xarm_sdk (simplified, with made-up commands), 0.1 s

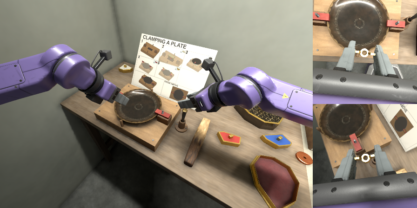R 491 -86 201, 50 50 -71, 71 -70 1, 39. L 484 151 210, 44 -30 -85, -56 -83 1, 39. Base. Head 3 46. Camera 130 4 552, 70 3 -72, 5 -100 0
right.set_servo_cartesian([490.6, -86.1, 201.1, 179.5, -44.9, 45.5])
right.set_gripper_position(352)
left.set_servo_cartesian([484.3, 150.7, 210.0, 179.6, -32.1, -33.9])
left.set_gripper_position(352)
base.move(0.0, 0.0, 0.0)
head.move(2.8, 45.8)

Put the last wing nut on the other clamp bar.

right.set_servo_cartesian([505.1, -42.1, 158.9, 180.0, -45.2, 54.3])
right.set_gripper_position(274)
left.set_servo_cartesian([536.0, 178.4, 183.3, 179.8, -32.3, -23.2])
left.set_gripper_position(275)
